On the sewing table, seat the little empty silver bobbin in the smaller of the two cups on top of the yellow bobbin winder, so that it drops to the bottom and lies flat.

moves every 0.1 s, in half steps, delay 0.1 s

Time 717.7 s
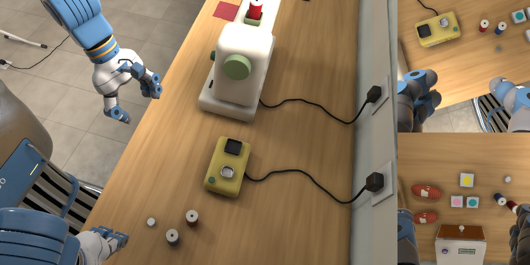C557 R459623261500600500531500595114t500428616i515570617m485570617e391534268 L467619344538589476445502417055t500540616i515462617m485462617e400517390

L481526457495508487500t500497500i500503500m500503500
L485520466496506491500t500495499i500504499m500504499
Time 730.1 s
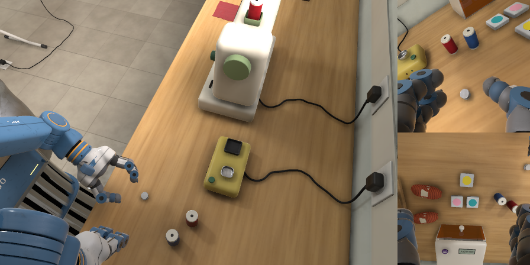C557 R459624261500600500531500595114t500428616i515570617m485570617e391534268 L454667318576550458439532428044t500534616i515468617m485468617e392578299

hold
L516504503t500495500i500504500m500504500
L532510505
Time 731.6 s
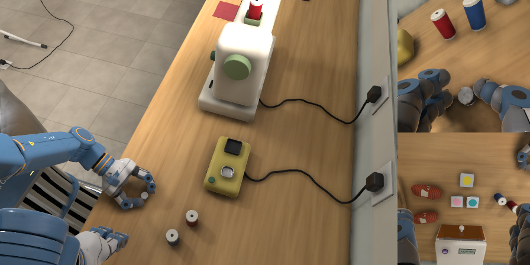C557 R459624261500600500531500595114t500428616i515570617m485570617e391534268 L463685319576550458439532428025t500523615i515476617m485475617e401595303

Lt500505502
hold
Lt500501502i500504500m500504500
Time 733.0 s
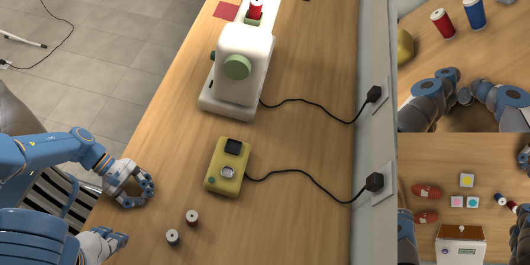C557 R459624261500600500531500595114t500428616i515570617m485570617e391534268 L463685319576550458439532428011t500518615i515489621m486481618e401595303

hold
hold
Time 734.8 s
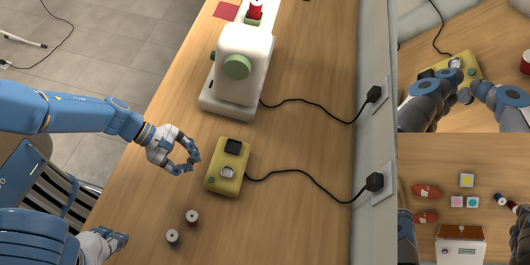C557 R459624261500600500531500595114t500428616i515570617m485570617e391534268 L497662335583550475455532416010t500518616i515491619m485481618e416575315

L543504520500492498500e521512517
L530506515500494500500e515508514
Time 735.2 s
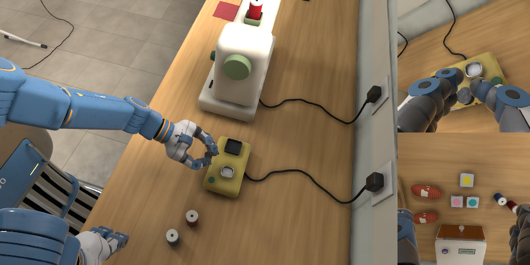C557 R459624261500600500531500595114t500428616i515570617m485570617e391534268 L507663339584550480461532414010t500518616i515491619m485481618e421578319

Le498502498
hold
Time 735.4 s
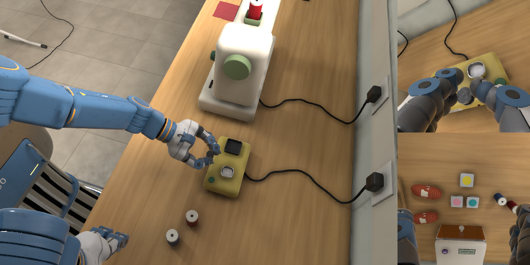C557 R459624261500600500531500595114t500428616i515570617m485570617e391534268 L508663340584550481461532414010t500518616i515491619m485481618e421578319

L500500498
L515502489
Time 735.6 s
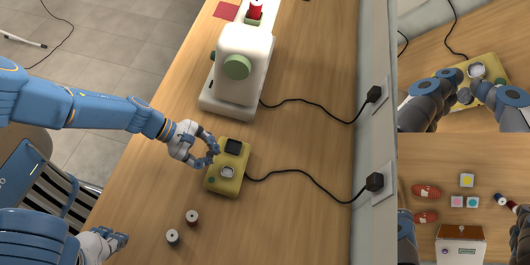C557 R459624261500600500531500595114t500428616i515570617m485570617e391534268 L508663340584550481461532414010t500518616i515491619m485481618e421578319

L531504480
L541506472
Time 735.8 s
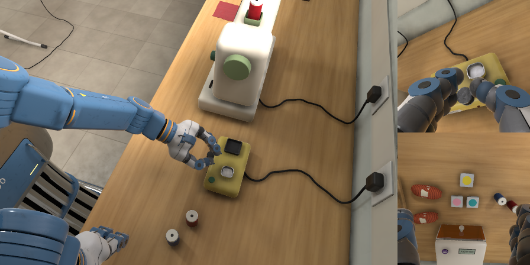C557 R459624261500600500531500595114t500428616i515570617m485570617e391534268 L508663339584550481461532414010t500518616i515491619m485481618e422578319

L541512472e509522506
L534516475e507528504
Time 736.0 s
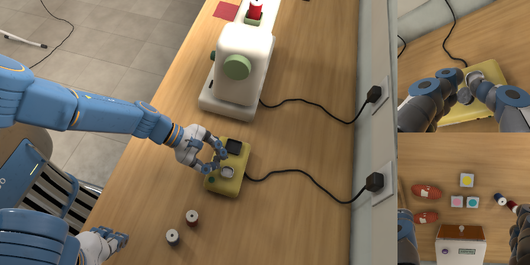C557 R459624261500600500531500595114t500428616i515570617m485570617e391534268 L514664336584550481461532414010t500518616i515491619m485481618e423580321

L524520483
L514520491
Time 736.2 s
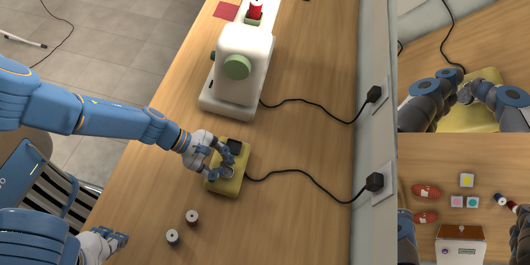C557 R459624261500600500531500595114t500428616i515570617m485570617e391534268 L518666333584550481461532414010t500518616i515491619m485481618e424583321

L507518495
L502512498
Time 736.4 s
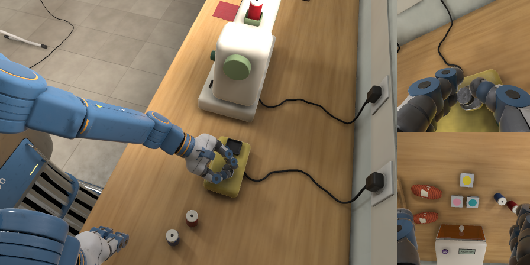C557 R459624261500600500531500595114t500428616i515570617m485570617e391534268 L520669332584550481461532414010t500518616i515491619m485481618e425585322

L500506500
L498502500
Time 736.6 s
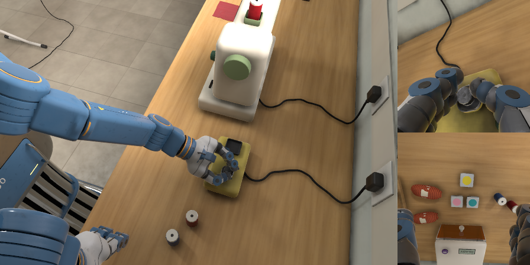C557 R459624261500600500531500595114t500428616i515570617m485570617e391534268 L520670332584550481461532414010t500518616i515491619m485481618e425587322

hold
hold
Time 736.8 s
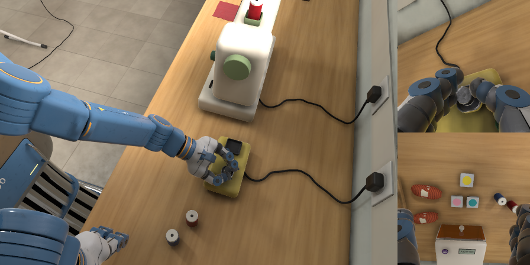C557 R459624261500600500531500595114t500428616i515570617m485570617e391534268 L520671332584550481461532414010t500518616i515491619m485481618e425587322

hold
hold
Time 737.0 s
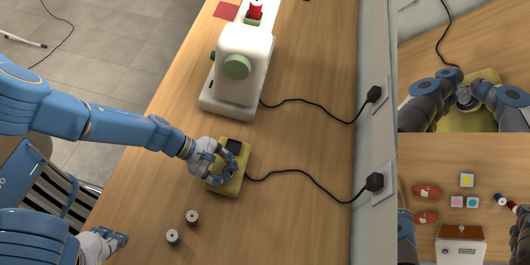C557 R459624261500600500531500595114t500428616i515570617m485570617e391534268 L520671332584550481461532414010t500518616i515491619m485481618e425587322

Lm501501499
Lt500501500m500501500
Li500497498m500499500
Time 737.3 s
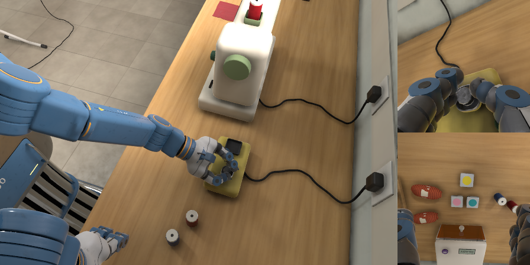C557 R459624261500600500531500595114t500428616i515570617m485570617e391534268 L520671332584550480461532414010t500518616i515491619m485481618e425587322

Lt500502500i500495499m500498500
Lt500503500i500494499m500497500
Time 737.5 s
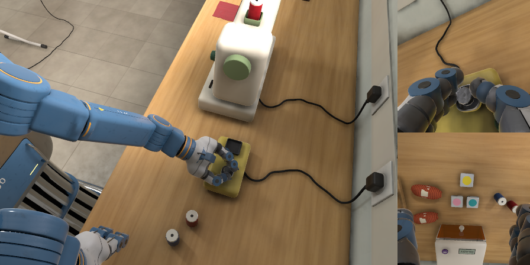C557 R459624261500600500531500595114t500428616i515570617m485570617e391534268 L520671332584550480461532414010t500519616i515491618m485480618e425587322

Lt500504500i500495499m500497499
Lt500507501i500490500m500496500
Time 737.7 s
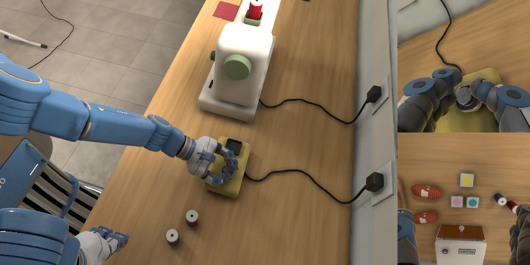C557 R459624261500600500531500595114t500428616i515570617m485570617e391534268 L520671332584550481461532414012t500519616i515489617m485480618e425587322

Lt500507501m500499500
Lt500507501
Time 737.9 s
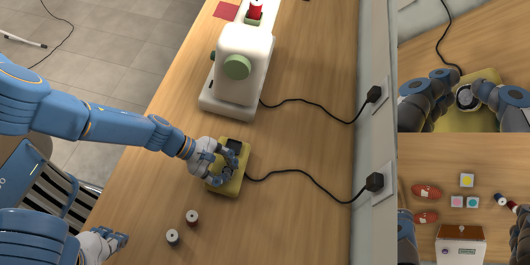C557 R459624261500600500531500595114t500428616i515570617m485570617e391534268 L520671332584550481461532414016t500520615i515486617m485478618e425587322

Lt500503501m500501500
L500494500t500504500i500493500m500496499
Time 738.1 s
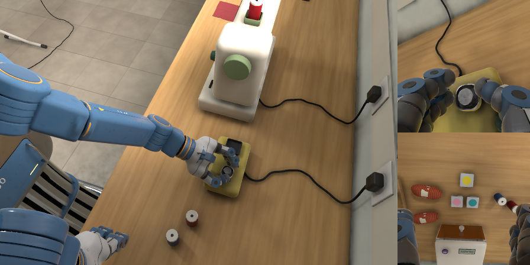C557 R459624261500600500531500595114t500428616i515570617m485570617e391534268 L520671332584550481461532414024t500525616i515481617m485477618e425587322

L500484500t500508500i500488500m500490499
L496468501t500512500i500485501m500486500
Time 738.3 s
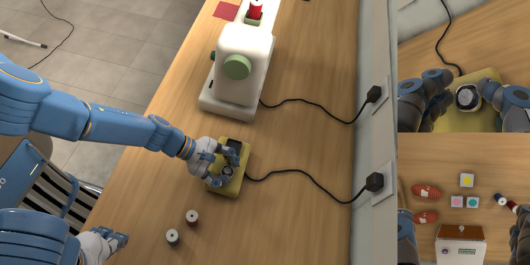C557 R459624261500600500531500595114t500428616i515570617m485570617e391534268 L520670332584550481461532414026t500526616i515478617m485477618e425587322

L491450502i500488500e489456493
L483434504i500492500e482442490
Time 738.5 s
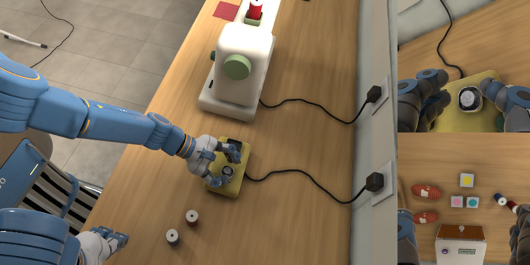C557 R460624261500600500531500595114t500428616i515570617m485570617e391534268 L520667332584550481461532414038t500532616i515471617m485471617e425584322

L470422508e475428490
L456420513e469420491
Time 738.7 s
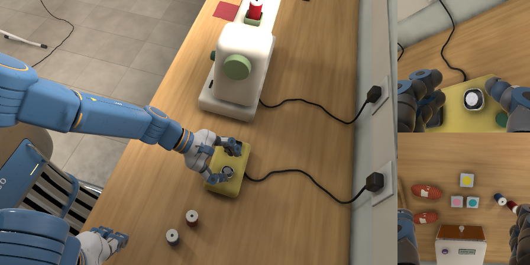C557 R459624261500600500531500595114t500428616i515570617m485570617e391534268 L518661332584550481461532414049t500537616i515466617m485465618e423578321

L443428516e463422492
L443440516e464434494
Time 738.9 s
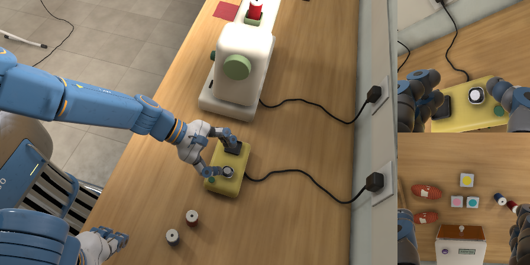C557 R459624261500600500531500595114t500428616i515570617m485570617e391534268 L515654333584550480461532414051t500538616i515464617m485464618e419569320

L452458512e470454495
L469476510
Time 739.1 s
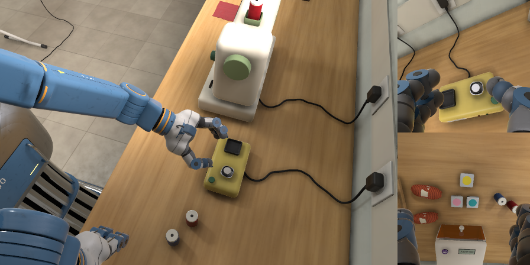C557 R459624261500600500531500595114t500428616i515570617m485570617e391534268 L507645335584550480461532414052t500538616i515464617m485464618e415562319

L487490505
hold
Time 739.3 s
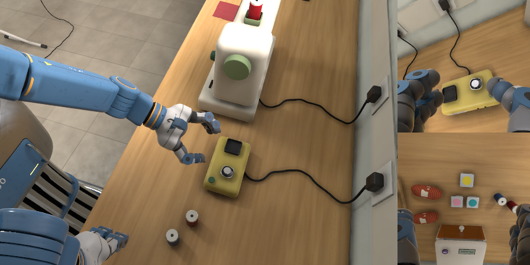C557 R459624261500600500531500595114t500428616i515570617m485570617e391534268 L503642336584550480461532414052t500538616i515464617m485463618e413558319

hold
hold
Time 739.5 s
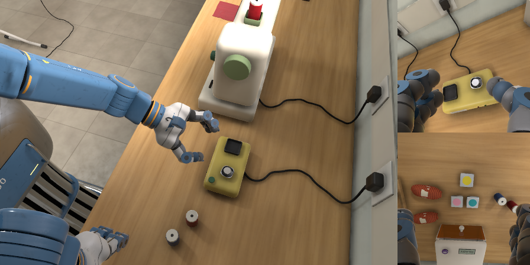C557 R459624261500600500531500595114t500428616i515570617m485570617e391534268 L503642336584550481461532414052t500538616i515464617m485463618e413558319

hold
hold
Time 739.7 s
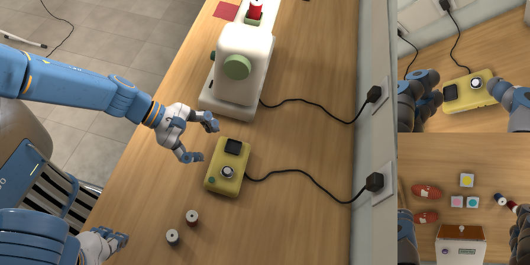C557 R459624261500600500531500595114t500428616i515570617m485570617e391534268 L503642336584550481461532414052t500538616i515464617m485463618e413558319

hold
hold
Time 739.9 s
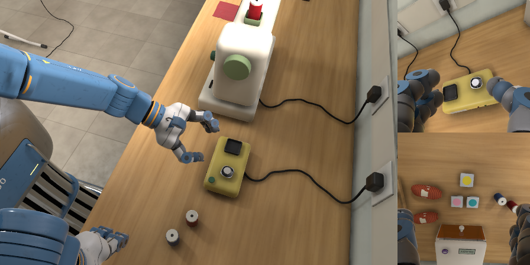C557 R459624261500600500531500595114t500428616i515570617m485570617e391534268 L503642336584550481461532414052t500538616i515464617m485463618e413558319

hold
hold
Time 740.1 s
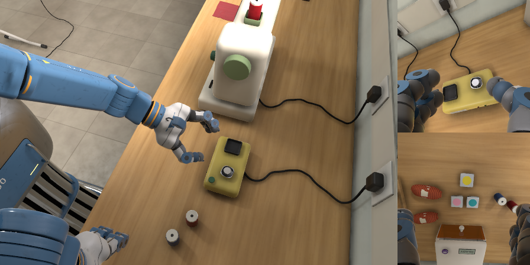C557 R459624261500600500531500595114t500428616i515570617m485570617e391534268 L503642336584550481461532414052t500538616i515464617m485463618e413558319

done
